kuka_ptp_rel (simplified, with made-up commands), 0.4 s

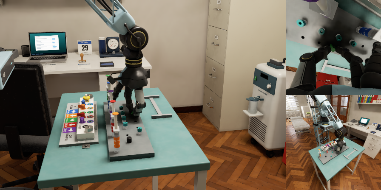R joints 54 46 39 109 -38 42 -96, 635 -243 41, -1 6 -100, -22 97 6, 11, tips 0 -19 176, 30 120 161, 0 16 178, -30 120 161. Torso joints 524. Camera 395 -1228 466, 25 91 -34, 96 -27 -1

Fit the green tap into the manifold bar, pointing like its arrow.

PTP_REL {A1 1.63, A2 -2.82, A3 2.26, A4 0.12, A5 2.38, A6 2.62, A7 -1.54}
GRIP(0.0)
SET_thumb({thumb_x 0.0, thumb_y 1.0, thumb_z -0.1})
SET_index({index_x 0.0, index_y -5.8, index_z 3.9})
SET_ring({ring_x 0.0, ring_y -8.0, ring_z 5.3})
